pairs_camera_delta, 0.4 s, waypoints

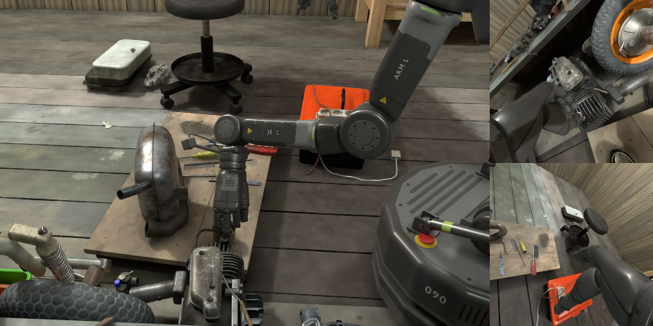R 197 -414 1216, 0 82 58, -65 -44 62, 96, tips 15 -12 123, 21 106 124, 4 106 125, -13 107 122, -28 104 102. L -46 147 1034, 0 81 58, 6 -58 81, 14, tips 14 -32 124, 24 -60 125, 6 -61 125, -10 -40 66, -21 -39 60. Camera 965, 0 -82 -58

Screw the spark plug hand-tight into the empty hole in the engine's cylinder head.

R: position x=+0 y=+0 z=-1 rotation rx=+0.0 ry=-0.1 rz=+0.0 | L: position x=-2 y=-1 z=+1 rotation rx=-0.4 ry=-9.1 rz=-6.8 grip=-1 thumb thumb_x=+0 thumb_y=-1 thumb_z=+0 index index_x=+0 index_y=+1 index_z=+0 middle middle_x=+0 middle_y=+1 middle_z=+0 ring ring_x=+0 ring_y=+0 ring_z=+0 little little_x=+0 little_y=+0 little_z=-1
